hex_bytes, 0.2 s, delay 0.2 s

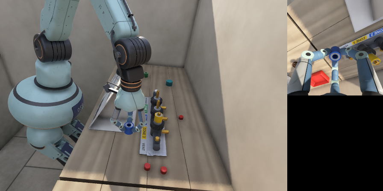R -17 387 419, 0 100 0, 87 0 49, 26, tips 0 -21 145, 18 11 145, -18 10 145. Base. Camera 521, 4 53 85, 100 -8 0

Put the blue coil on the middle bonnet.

8B7954710800800800EC4800800800800800800800800800800800800
